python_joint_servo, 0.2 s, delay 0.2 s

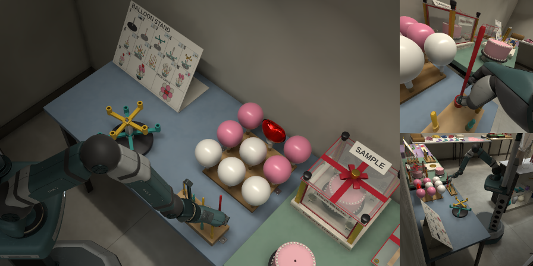R joints -5 48 111 -26 40, 653 88 92, 23 41 -88, 90 -43 3, 13, tips 15 27 124, 15 66 125, 6 43 74. Torso joints 637. Base. Camera 574 -633 1597, 1 58 -82, 100 -1 1
arm.servo_j([-0.092, 0.831, 1.940, -0.446, 0.698])
arm.gripper.move(0.013)
arm.move_thumb(0.015, 0.027, 0.124)
arm.move_index(0.015, 0.066, 0.125)
arm.move_middle(0.006, 0.043, 0.074)
torso.move(0.637)
base.move(0.000, 0.000, 0.000)

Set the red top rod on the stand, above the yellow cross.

arm.servo_j([-0.092, 0.846, 1.935, -0.457, 0.698])
arm.move_thumb(0.015, 0.026, 0.124)
arm.move_index(0.015, 0.067, 0.125)
